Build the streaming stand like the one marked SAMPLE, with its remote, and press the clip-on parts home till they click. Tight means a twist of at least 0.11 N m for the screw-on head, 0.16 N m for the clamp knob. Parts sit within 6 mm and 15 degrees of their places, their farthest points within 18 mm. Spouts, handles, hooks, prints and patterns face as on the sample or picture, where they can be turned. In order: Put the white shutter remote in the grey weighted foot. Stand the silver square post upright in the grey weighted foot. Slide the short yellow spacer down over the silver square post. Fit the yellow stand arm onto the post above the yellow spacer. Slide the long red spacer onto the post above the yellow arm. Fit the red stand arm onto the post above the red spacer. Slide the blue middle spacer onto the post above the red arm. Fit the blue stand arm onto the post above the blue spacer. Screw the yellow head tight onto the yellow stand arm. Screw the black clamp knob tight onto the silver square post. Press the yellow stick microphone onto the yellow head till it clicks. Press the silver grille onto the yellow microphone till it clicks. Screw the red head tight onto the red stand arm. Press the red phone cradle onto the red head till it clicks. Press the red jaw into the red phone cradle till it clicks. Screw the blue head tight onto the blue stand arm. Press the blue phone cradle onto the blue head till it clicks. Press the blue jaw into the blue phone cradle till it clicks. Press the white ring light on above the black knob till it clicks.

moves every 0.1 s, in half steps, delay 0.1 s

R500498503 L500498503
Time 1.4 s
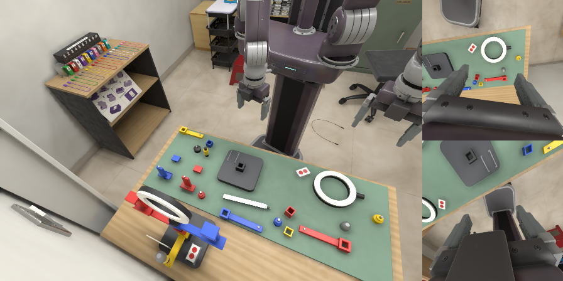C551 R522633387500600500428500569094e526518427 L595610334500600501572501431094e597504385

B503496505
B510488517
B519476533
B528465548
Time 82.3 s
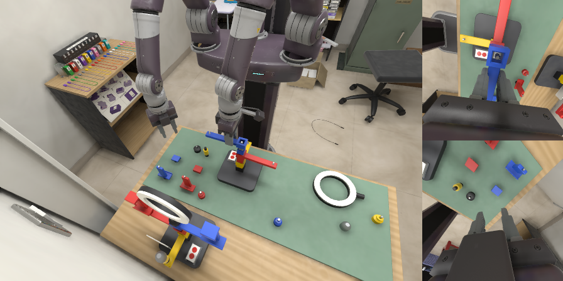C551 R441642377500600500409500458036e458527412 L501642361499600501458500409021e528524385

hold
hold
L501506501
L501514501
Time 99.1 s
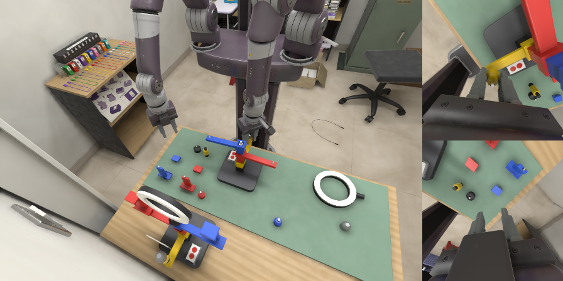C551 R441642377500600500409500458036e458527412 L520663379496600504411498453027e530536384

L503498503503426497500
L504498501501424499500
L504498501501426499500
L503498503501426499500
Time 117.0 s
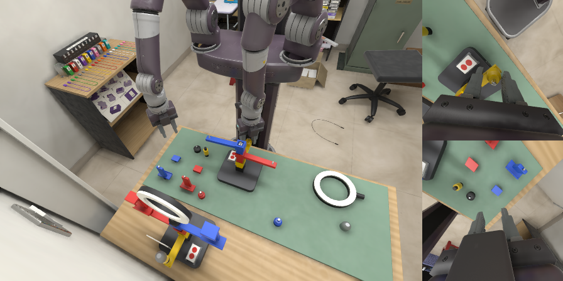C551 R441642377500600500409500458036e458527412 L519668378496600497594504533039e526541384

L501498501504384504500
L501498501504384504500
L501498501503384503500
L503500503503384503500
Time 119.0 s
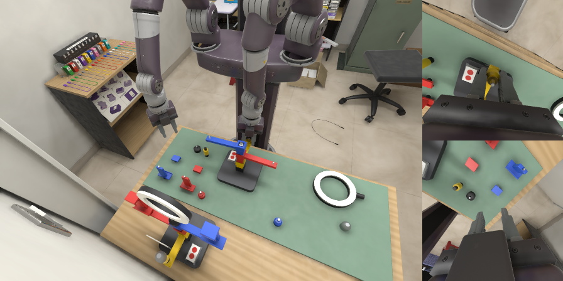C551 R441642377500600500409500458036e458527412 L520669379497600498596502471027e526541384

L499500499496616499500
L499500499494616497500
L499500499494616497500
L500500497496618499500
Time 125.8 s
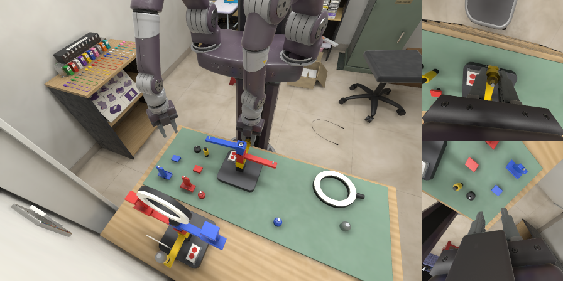C551 R441642377500600500409500458036e458527412 L520669379497600498592502461027e526541385

L499500499494616497500
L499502499494618497500
L499502499494618497500
L499502499497616497500
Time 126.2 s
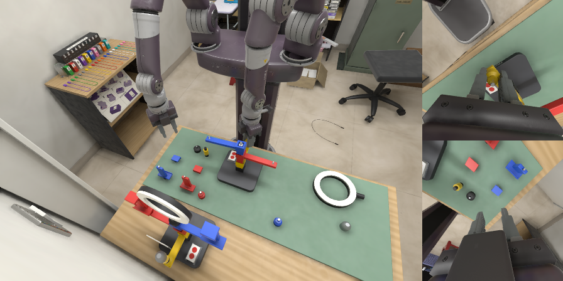C551 R442642377500600500409500458036e458527412 L520669379497600497523498403027e530542388

L500502500497616497500
L500502500497616497500
L500502500496616496500
L501502499497616494500
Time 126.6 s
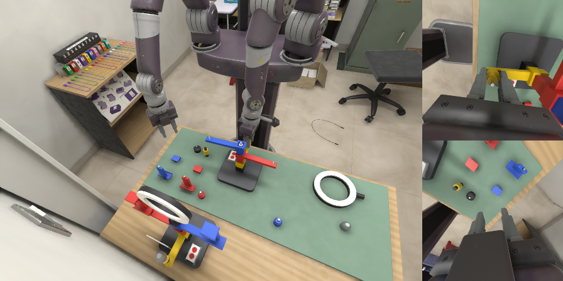C551 R441642377500600500409500458036e458527412 L520669379497600497443496418027e530542388

L501502499497618494500
L500502500496618496500
L500502500496614496500
L500500500496606496500
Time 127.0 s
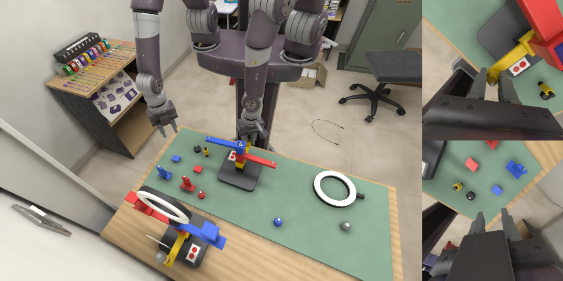C551 R441642377500600500409500458036e458527412 L520669379497600497401497488027e530542388

L500500500497592497500
L500500500497556500500
L500500500497522500500
hold
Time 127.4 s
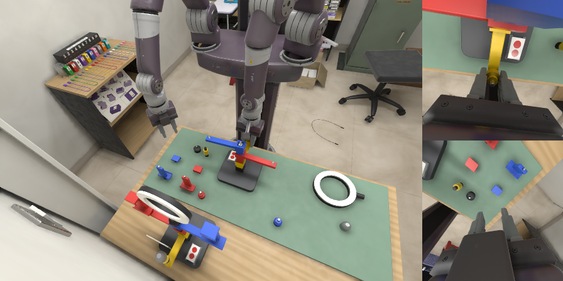C551 R441642377500600500409500458036e458527412 L520669379497600497412499548027e530542388

hold
L500498500501474501512
L500498500503446503500
L501500501503414503500
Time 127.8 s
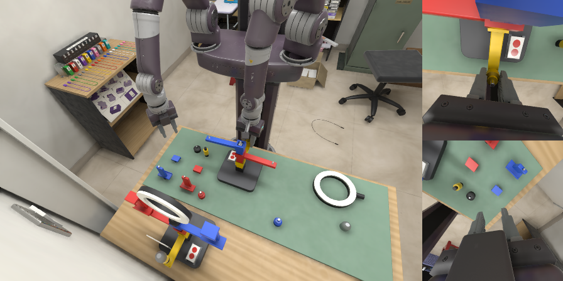C551 R441642377500600500409500458036e458527412 L520669379497600497411499545038e530542388

L503500503503394506500
L503498503503386506500
L503498503504384504500
L503500503504384504500
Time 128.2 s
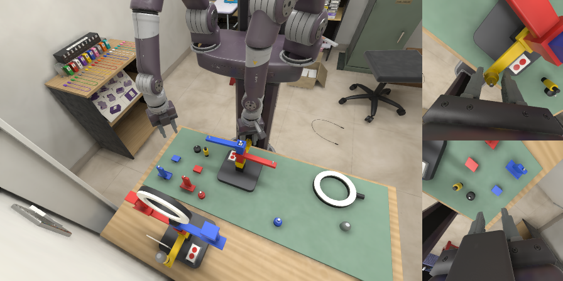C551 R441642377500600500409500458036e458527412 L520669378497600497403496477039e530542389

L500500503504384504500
L500498503504386504500
L502498504504386504500
L501498501504384504500
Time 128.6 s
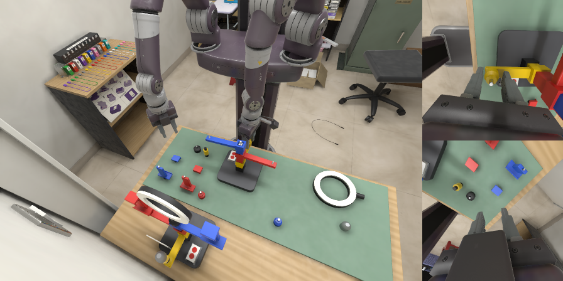C551 R441642377500600500409500458036e458527412 L519669379497600497452496412039e530542388

L501498501504384504500
L501500501506386505500
L502500504504386504500
Re501500501 L500500503504384504500e480498481
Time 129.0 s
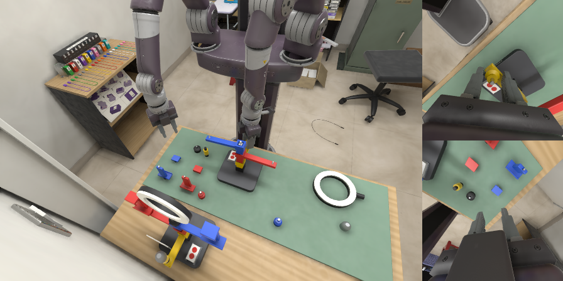C551 R441642377500600500409500458036e458527412 L520669378496600498533499406039e529542387

L500500503504384504500
L503500503504384504500
L501500501504384504500
L501498501504384504500
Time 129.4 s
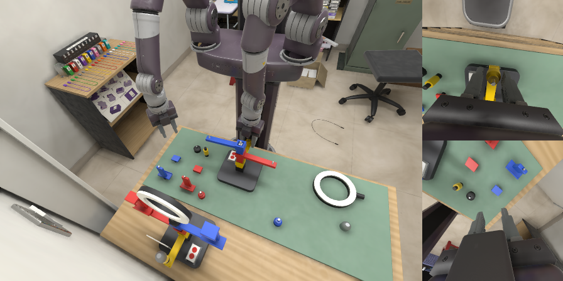C551 R441643377500600500409500458036e458527412 L520669379496600497592502462039e525542384

L501498501504384504500
L501498501504384504500
L501498501504388504500
L501498501503406503500
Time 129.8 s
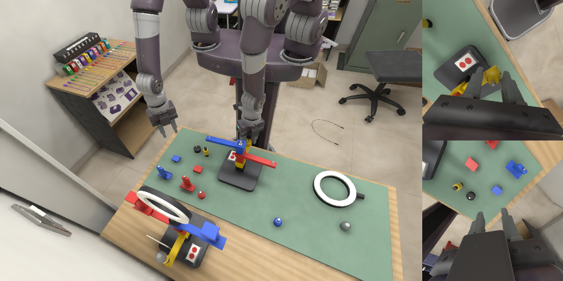C551 R441642377500600500409500458036e458527412 L520669378496600497590505543039e524541382

L501500501503434503484
L501500501500484500500
L501498501499534499500
L500498500496578499500
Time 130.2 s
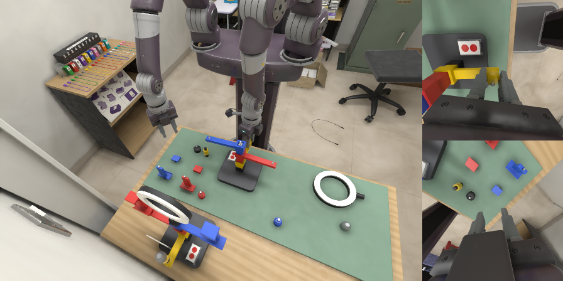C551 R441642377500600500409500458036e458527412 L520669379496600497560504580027e524541382

L500498500496604499500
L500498500494616497500
L500498500494616497500
L500500500494616497500
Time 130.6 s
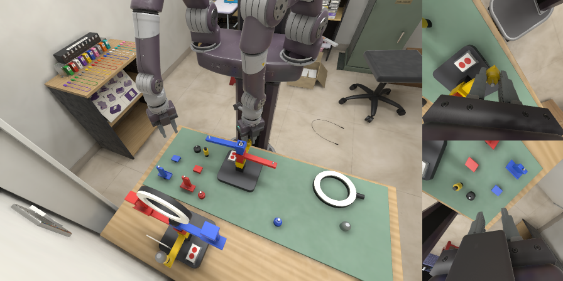C551 R441642377500600500409500458036e458527412 L520669379496600498597504523027e524541382

L500500500494616497500
L500498500496618496500
L500498500496618496500
L500500500497616497500
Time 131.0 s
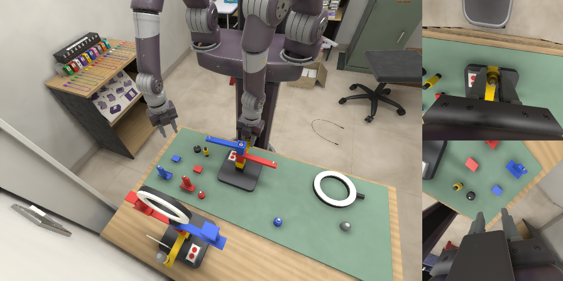C551 R441642377500600500409500458036e458527412 L520669379497600497583501444027e526541384

L500500500496616499500
L500500500494618497500
L500500500494618497500
L500500500496616496500
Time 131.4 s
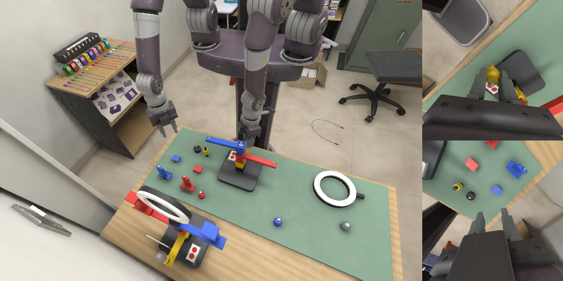C551 R441642377500600500409500458036e458527412 L520669379497600498513498401027e529542387

L501500499496616496500
L500502500496616496500
L500500500496614496500
L500500500497596497500
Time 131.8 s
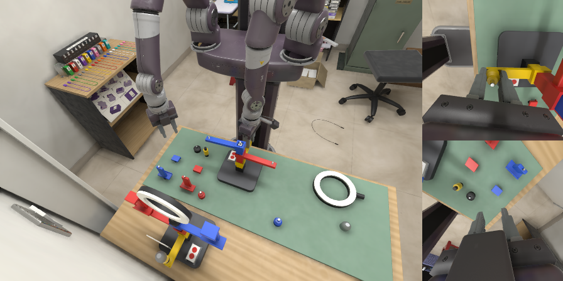C551 R441642377500600500409500458036e458527412 L520669379497600498436496424028e530542388

L499500499496570499500
L497500497497538500500
L497498497
L497498497499504501500
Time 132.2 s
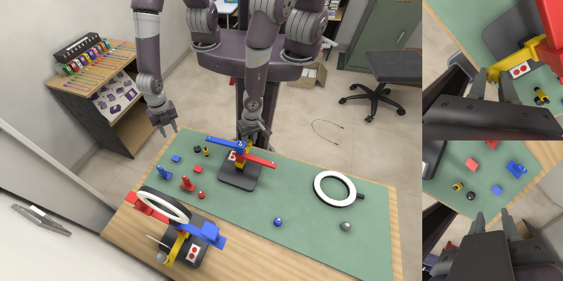C551 R442642377500600500409500458036e458527412 L520669379498600498406497465027e530543388

hold
hold
L501498501500500500500
hold
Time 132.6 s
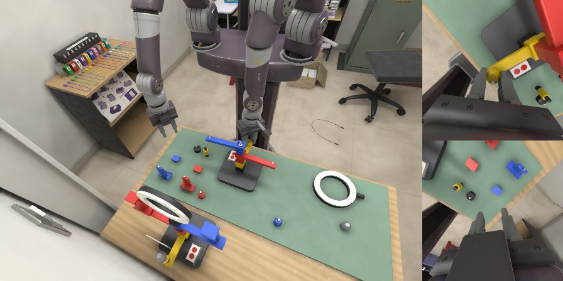C551 R442642377500600500409500458036e458527412 L520669379498600498406497467027e530542388

hold
hold
L501498501
hold
hold
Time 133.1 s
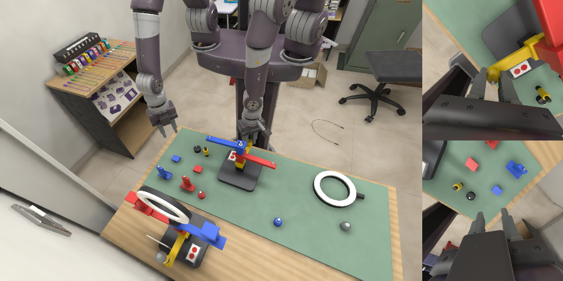C551 R441642377500600500409500458036e458527412 L520669379498600498406497467027e530542388

hold
R503500503500498500514 L501498501500500500512
R511514505500488500500
R522532509500476500500 L501496501
R534554516500458500500 L500480500497500497500
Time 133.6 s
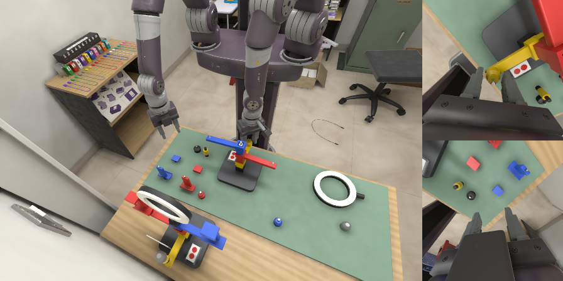C551 R443645377500600500412500453050e458528412 L520669379498600498406497467039e530542388

R545572523500444500500 L501462499497500494500
R553584525500436500500 L513448498498496490500
R555588527499432499500 L532450498500490489505
R553584525499434499500 L560466488500476492500
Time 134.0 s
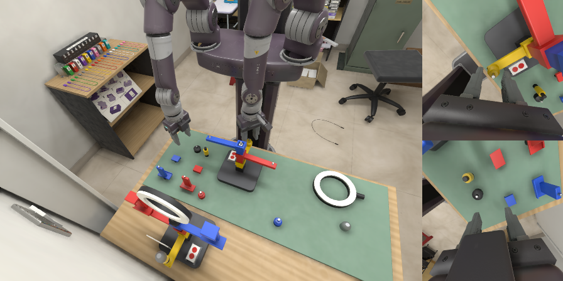C551 R452660382500600501437500422050e460536406 L522661378503600496406501465039e529536389

R549576524499438499500 L587486475500462497500
R540558519500452500500 L599496450500450500500
R527538512499468501500 L597500426501446501500
R513518507497484500500 L588500409501448501500
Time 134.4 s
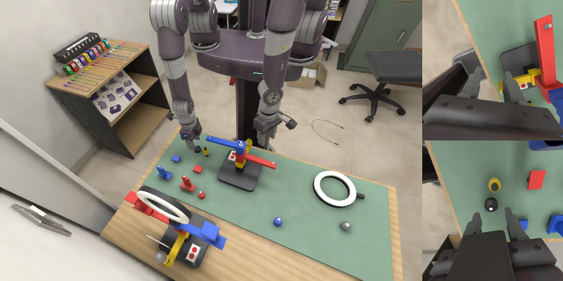C551 R461675386500600501472501404050e465549400 L538658371505600498420502440044e540531384

L579500401500452500500
R500500503500500500500 L573498399499458499500
L573496399499464499500
L573496399500468500500
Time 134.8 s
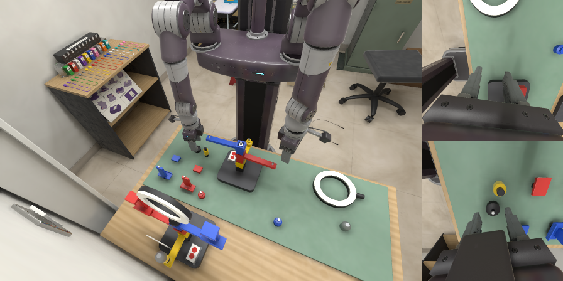C551 R462677386500600500477500403050e465551400 L552658353504600500440502420044e553531364

L573498396499472501500
L572496394499476501500
L572496394499478501500
L572498397499480501500
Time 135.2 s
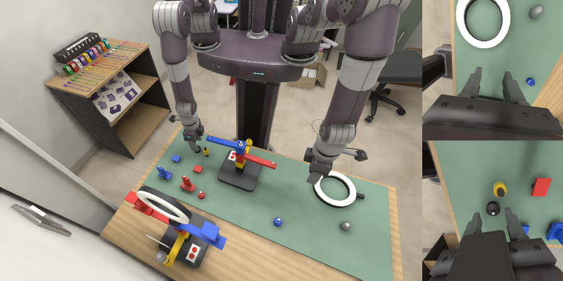C551 R462677386500600500476500403050e466551400 L567658331503600501458502409044e566534354

R499498501 L572506397497482500500
L569524400497484500500
L565544407497486500500
L556564426496490502500
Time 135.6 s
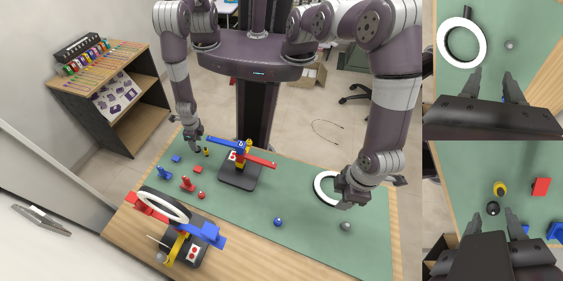C551 R462676386500600500476500403050e466551400 L582662308501600501471501404044e576544349

L543576445496494502500
L527570465497496500500
L515550481
L505526494
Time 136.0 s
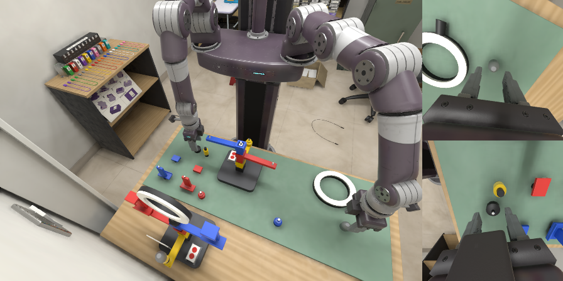C551 R462676386500600500476500403050e466551400 L590676297500600501475500403044e582565345

hold
L500500503
hold
R499502501
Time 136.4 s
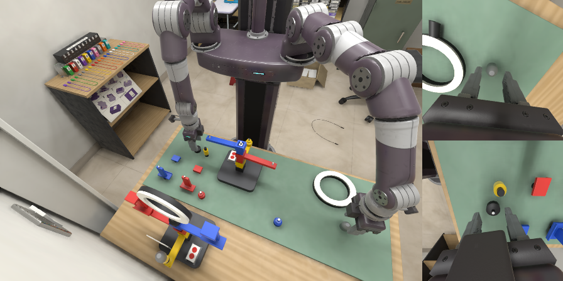C551 R462676386500600500476500403050e466551400 L591678297500600500476500403044e582570345

R499520501 L499498501500498500500
R496538502
R497542503
R499534501
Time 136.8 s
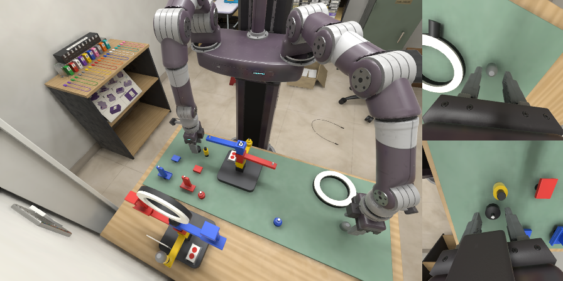C551 R462682386500600500476500403050e465555399 L591678296500600500476500403044e582570345

R499520501499500499500
R500508503499500499460
R500500503499500499460
R499498501500500500467
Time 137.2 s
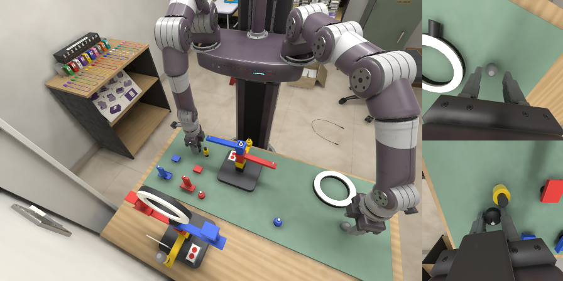C551 R462686386500600500476500403033e464560397 L591678296500600500476500403044e582570345

hold
R500496503
R500480503
R500458503
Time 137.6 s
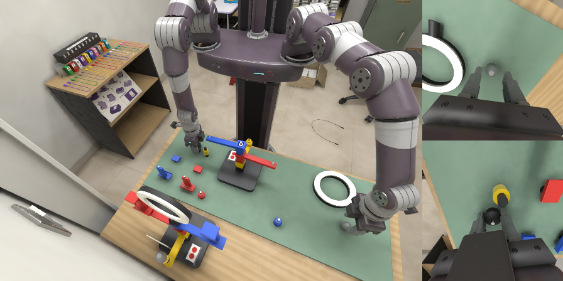C551 R462685386500600500476500403032e465560397 L591678296500600500476500403044e582570345

R501434501500496500500
R510420501500492500500
R528410502500476500500
R550406503501458499500
